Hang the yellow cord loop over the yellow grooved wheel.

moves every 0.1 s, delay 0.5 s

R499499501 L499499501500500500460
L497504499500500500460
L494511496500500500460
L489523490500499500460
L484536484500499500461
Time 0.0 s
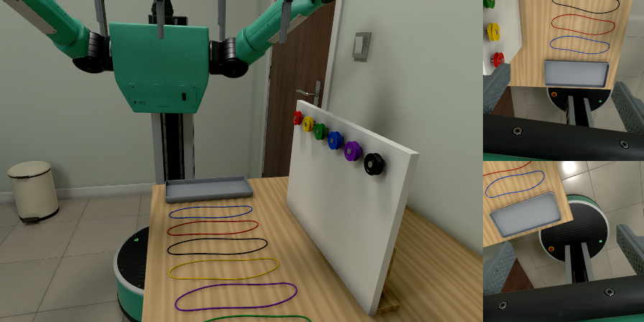C522 R443501433500600500400500492110e353459454 L508499414500600500400500492110e559458491

L482544481500499500500e488513476
L481546480e485513475
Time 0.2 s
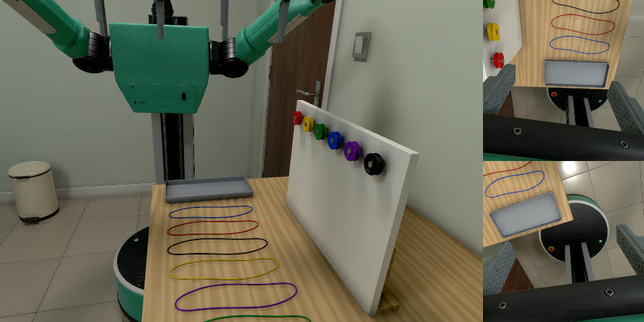C522 R443501433500600501400500492110e353459454 L507500414500600500400500492089e559458491

L481545480499499500500e485516474
L480546480499499500500e484519473
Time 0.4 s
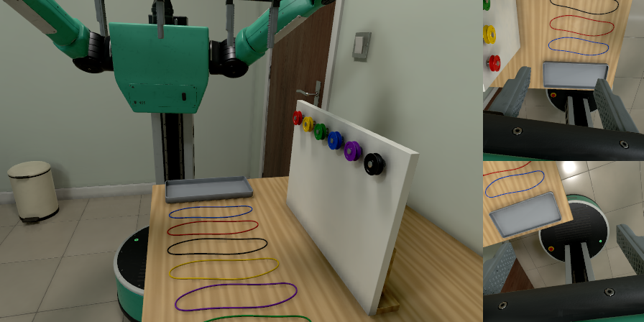C522 R443501433500600501400500492110e353459454 L506503412500600500400500492058e558459489

L480546480499498500500e482520473
L481547480e480522473
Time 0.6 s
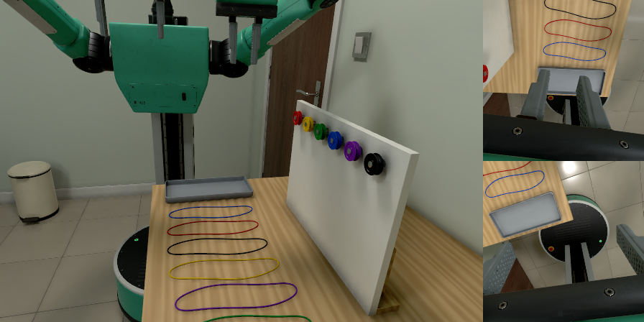C522 R443501433500600501400500492110e353459454 L502512408500600501400500491030e557461485

L481547480
L481546480499499500500
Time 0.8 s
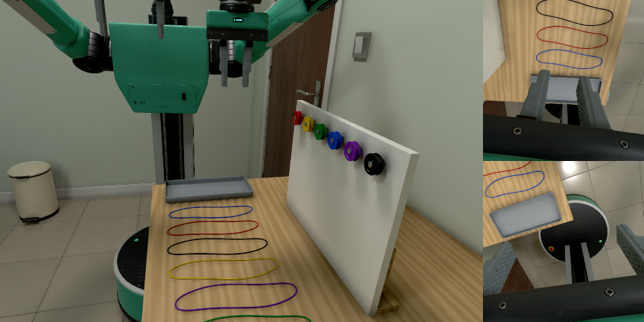C522 R443501433500600501400500492110e353459454 L498523403500600501400500490030e554464480

L481546480499498500500
L481547480e474528475
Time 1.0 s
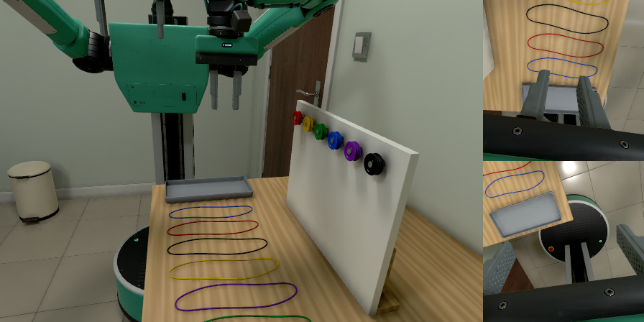C522 R443501433500600501400500492110e353458454 L494533399500600501401500489030e550468475

L481547480500499500500
L481546480499499500500
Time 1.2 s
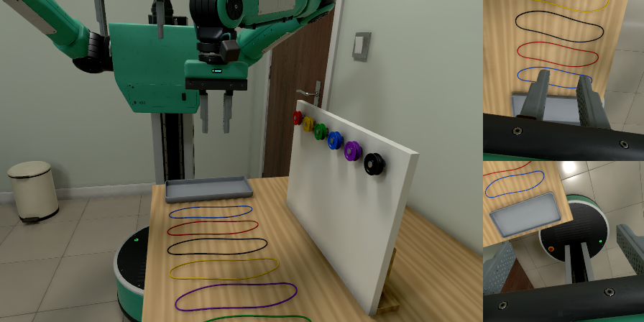C522 R443501433500600501400500492110e353459454 L490544394500600501401500488030e546472469

L482547481499499500500
L483548481499498500500
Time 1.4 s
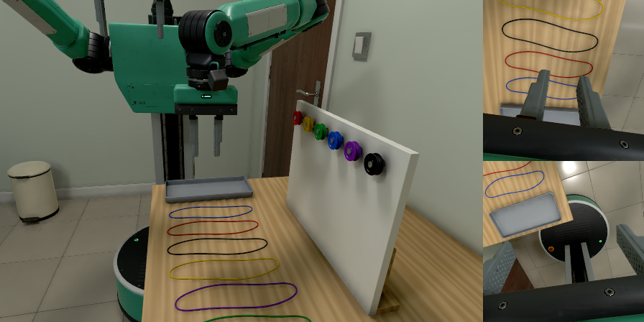C522 R443501433500600501400500492110e353459454 L486554390500600501401500487030e542478464

L485548484
L488548488499499500500e472537488
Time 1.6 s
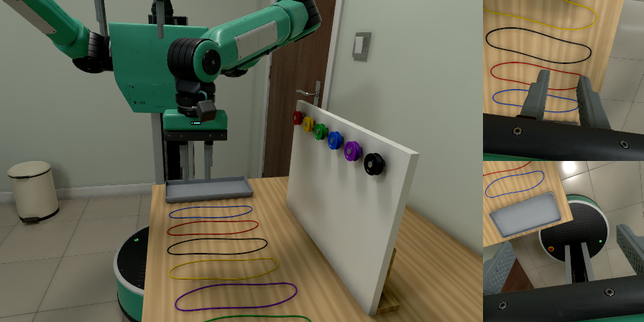C522 R443501433500600501400500492110e353458454 L481565385500600501401500486030e536483459

L492540492499499500500e476531491
L495528495
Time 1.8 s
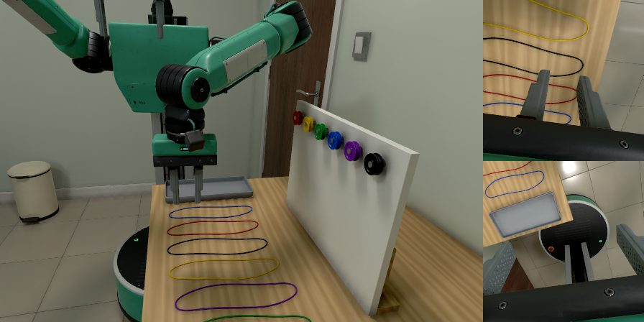C522 R443501433500600501400500492110e353458454 L477575380500600501401500486030e530490454

L498515498
R500499502
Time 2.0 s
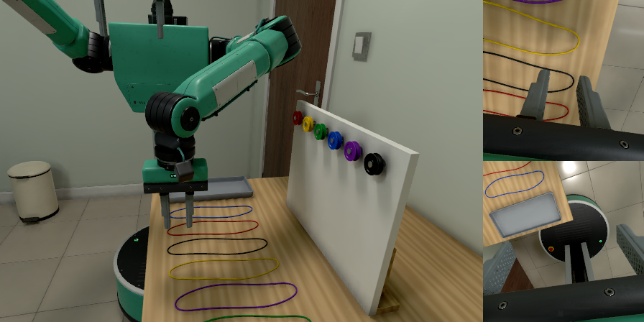C522 R443501433500600501400500492110e353458454 L473586376500600501401500484030e524499450

hold
hold
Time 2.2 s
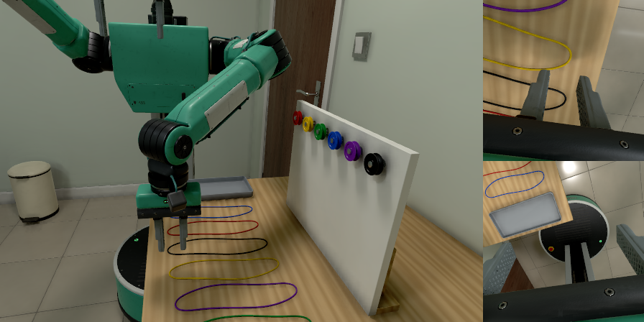C522 R443501433500600501400500492110e353458454 L471597374500600501401500484030e518506448

L500499501
hold
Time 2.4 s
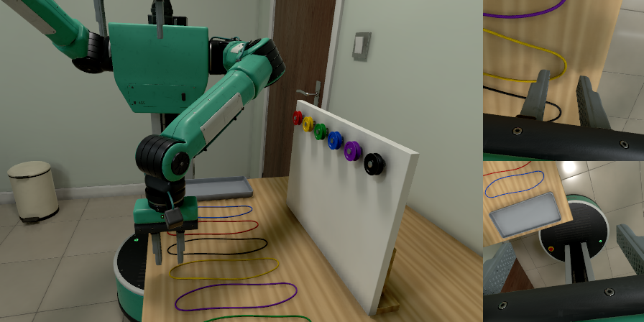C522 R443501433500600501400500492110e353459454 L470602372500600500401500483030e515511447

hold
L500498502
hold
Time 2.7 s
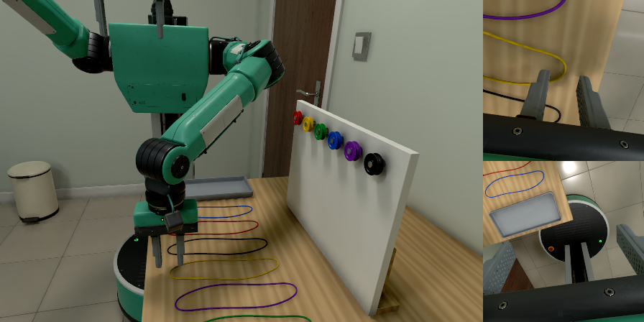C522 R443501433500600501400500492110e353459454 L470603372500600500401500483030e515512447

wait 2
L500500501
L500502501
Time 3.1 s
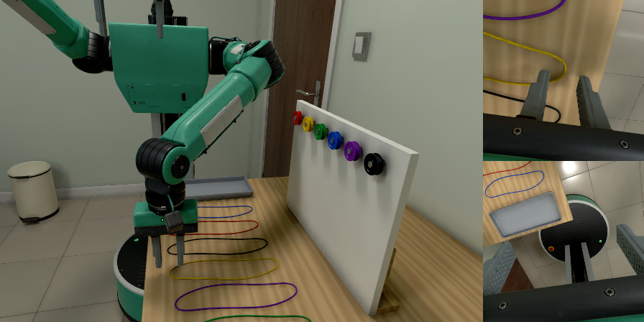C522 R443501433500600501400500492110e353459454 L470603372500600500401500483030e515512447

L500504501
L500504501
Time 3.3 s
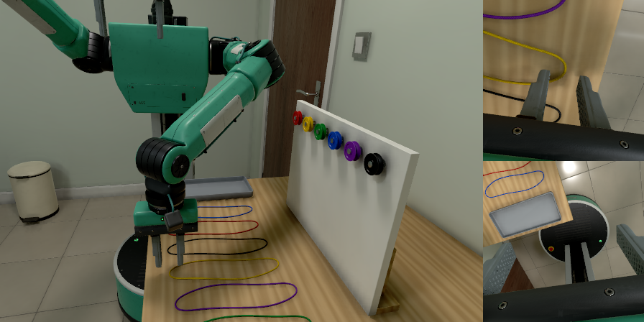C522 R443501433500600501400500492110e353459454 L470603373500600500401500483030e515512447

L500504502
L499504502
L500504501
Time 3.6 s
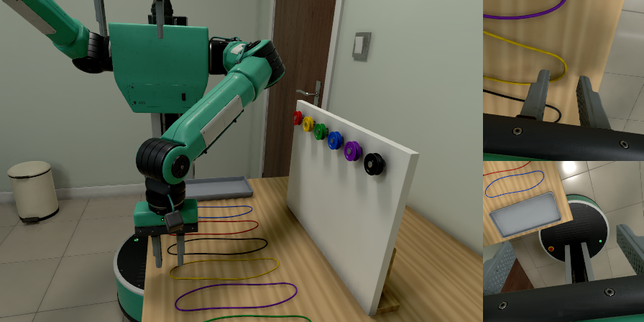C522 R443501433500600501400500492110e353459454 L470603372500600500401500483030e515512447

L500503501
L500503501
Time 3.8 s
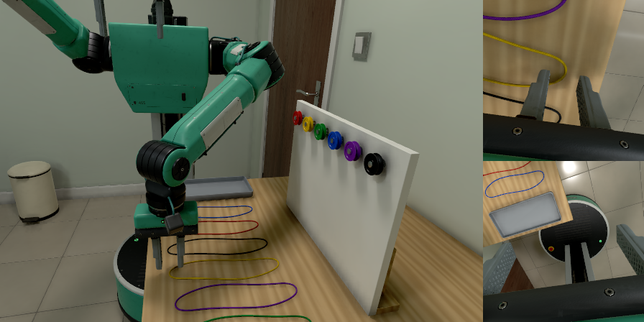C522 R443501433500600501400500492110e353459454 L470604372500600500401500483030e515513447

L500504501
L500505501
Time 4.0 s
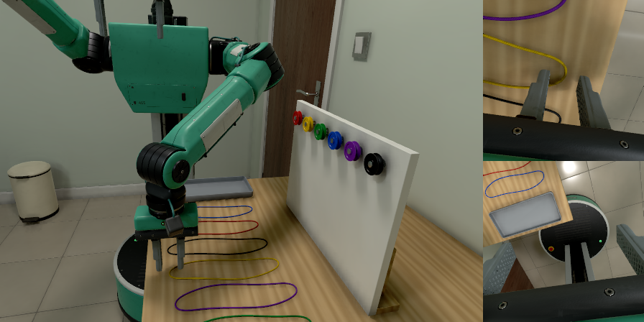C522 R443501433500600501400500492110e353459454 L470605373500600500401500483030e514514447

L500505501
L500505502
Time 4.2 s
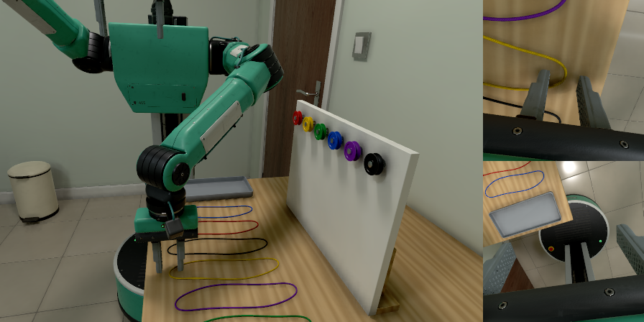C522 R443501433500600501400500492110e353459454 L470607373500600500401500483030e514515447

L500499501
hold
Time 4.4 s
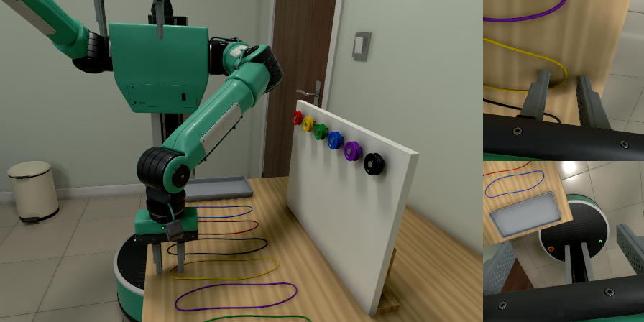C522 R443501433500600501400500492110e353459454 L470607372500600500401500483030e514515447

hold
L500499502
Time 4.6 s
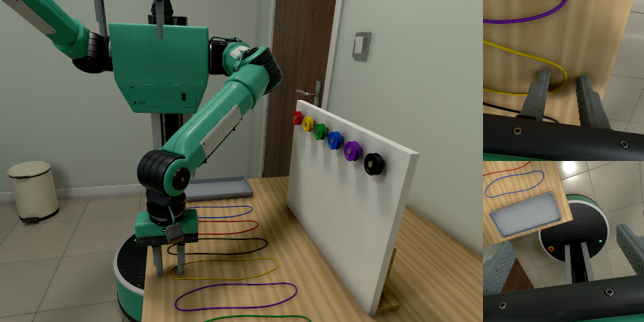C522 R443501433500600501400500492110e353459454 L470609372500600500401500483030e514516447

hold
hold
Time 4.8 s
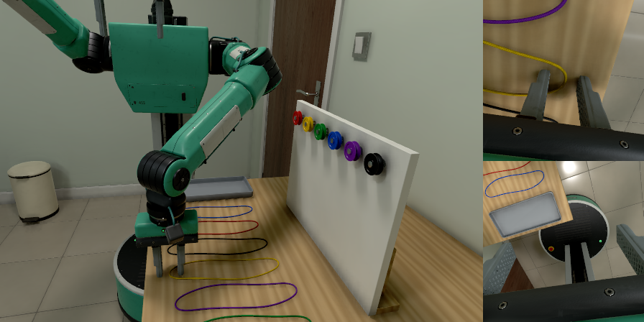C522 R443501433500600500400500492110e353459454 L470609372500600500401500483030e513517447

L500499501500500500470
hold
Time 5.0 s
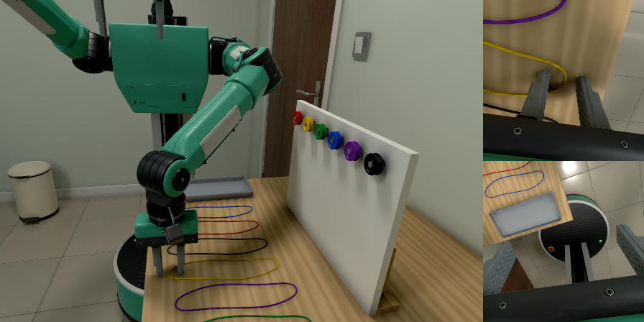C522 R443501433500600501400500492110e353459454 L470609372500600500401500483030e513517447

hold
hold
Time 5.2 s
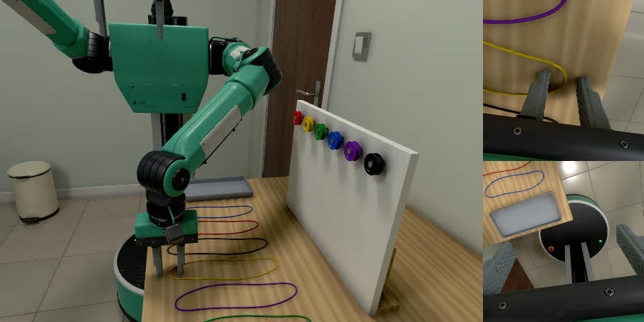C522 R443501433500600501400500492110e353459454 L470609372500600500401500483030e514516447

hold
hold
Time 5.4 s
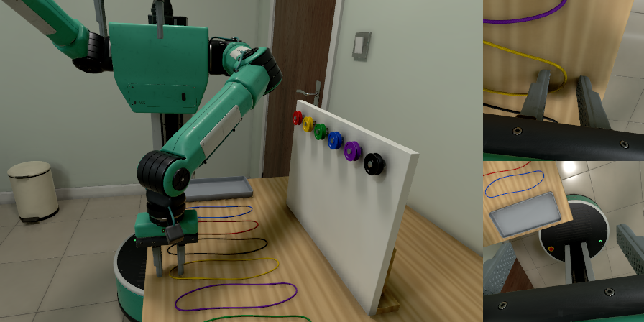C522 R443501433500600501400500492110e353459454 L470609372500600500401500483028e514516447

L501496502
L504493502500500499500
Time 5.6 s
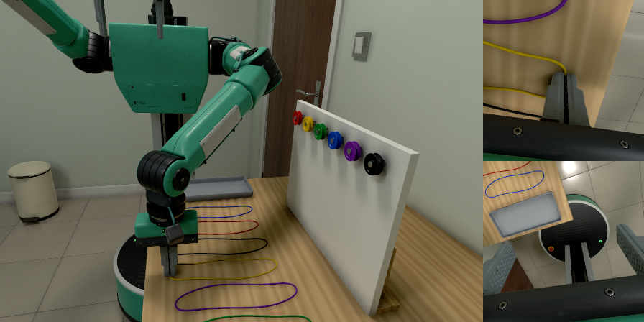C522 R443501433500600501400500492110e353459454 L470609372500600500401500483001e513516447

L507487502
L510482503501499498500
L514476503501499498500
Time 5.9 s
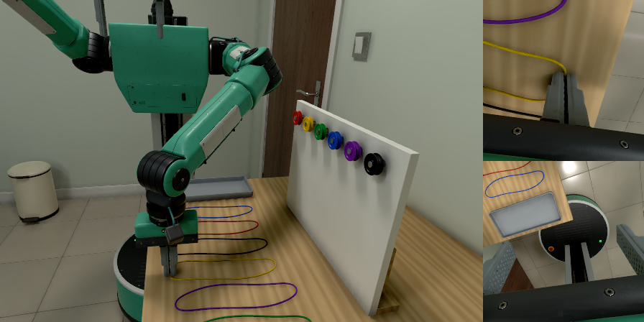C522 R443501433500600501400500492110e353459454 L470609372500600500401500483001e513516447

L516472504501500497500
L520465504500500497500
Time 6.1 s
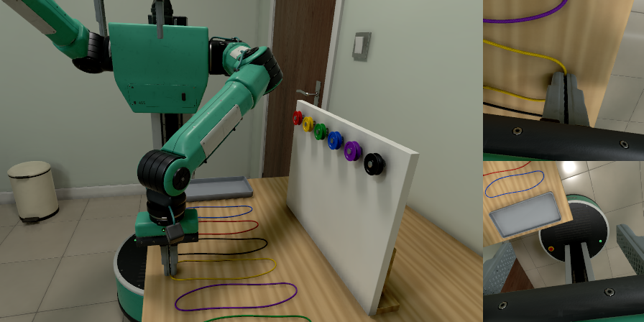C522 R443501433500600501400500492110e353459454 L470608373500600500401500483001e514516447

L523461505501499497500
L526456505501499496500
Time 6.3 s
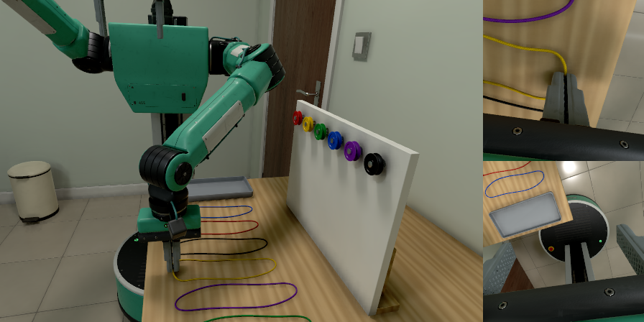C522 R443501433500600501400500492110e353459454 L472605373501600500401501483001e515514447

L527453505501499495500e510471508
L529451505501499495500
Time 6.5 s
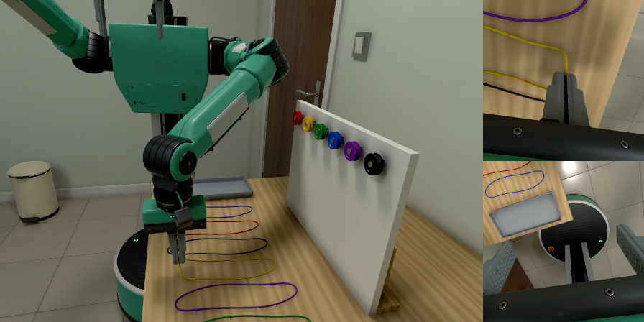C522 R443501433500600501400500492110e353459454 L476600373503600501402503482001e517511447

L528451506502500495500
L529452507502500495500
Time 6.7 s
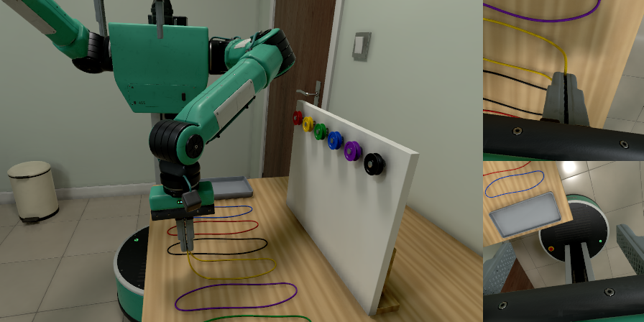C522 R443501433500600501400500492110e353459454 L480592374506600501402506482001e521506449

L528454508501499495500
L528457512501499495500
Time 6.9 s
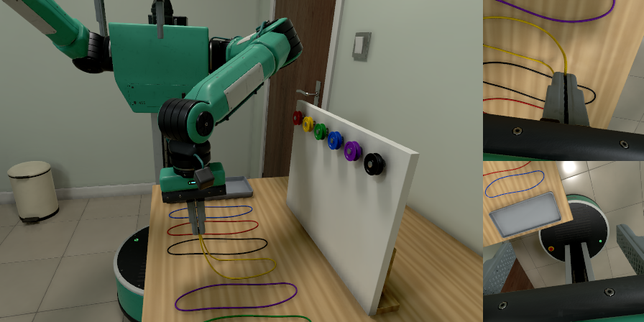C522 R443501433500600501400500492110e353459454 L486582375509600502402509482001e525500450

L528460517501499496500
L527464522501499496500e522487516
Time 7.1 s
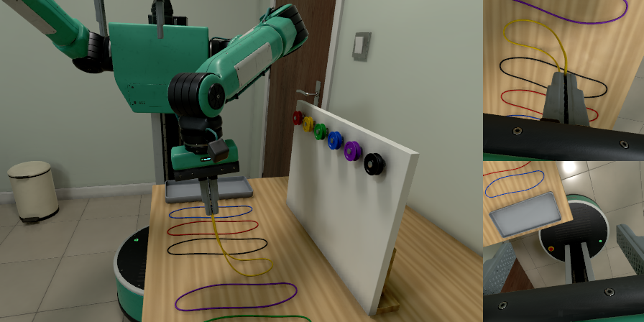C522 R443501433500600501400500492110e353459454 L493572375512599502403513481001e528492453

L527469526502499495500
L526473531502499495500
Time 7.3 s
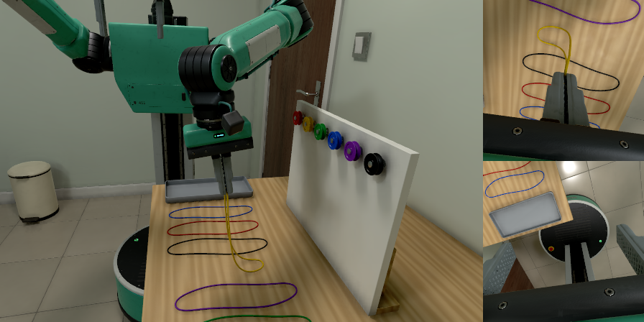C522 R443501433500600501400500492110e353459454 L499561377516599503403516481001e531487455

L525477536501499495500
L523482539501500495500
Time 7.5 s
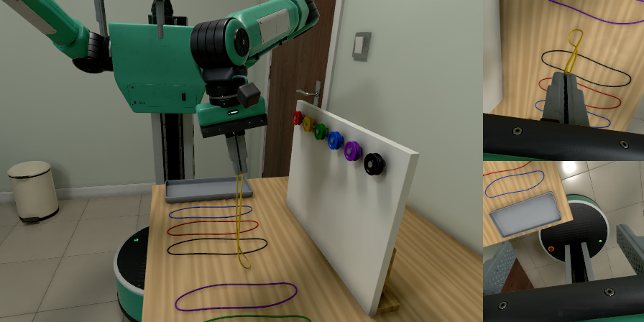C522 R443501433500600501400500492110e353459454 L505552379519598504404520481001e535482459

L520486538501500496500
L517490535501499497500e519491523
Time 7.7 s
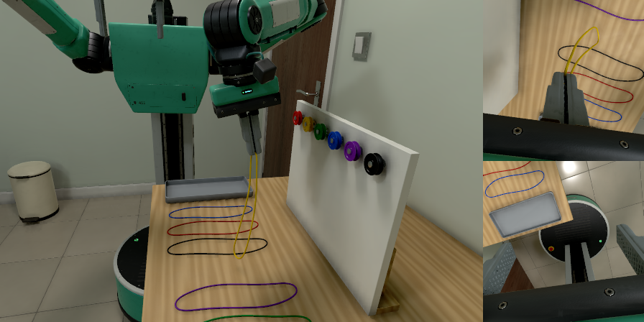C522 R443501433500600501400500492110e353459454 L511545384522597505405523480001e540478463

L514493531501499497500
L511494525
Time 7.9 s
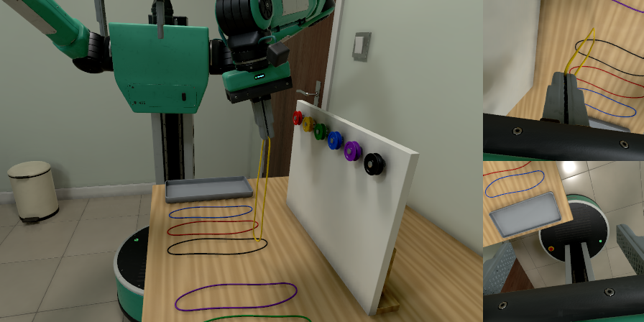C522 R443501433500600501400500492110e353459454 L517540391526596506406526480001e546474468

L509495521501500498500
L506496515
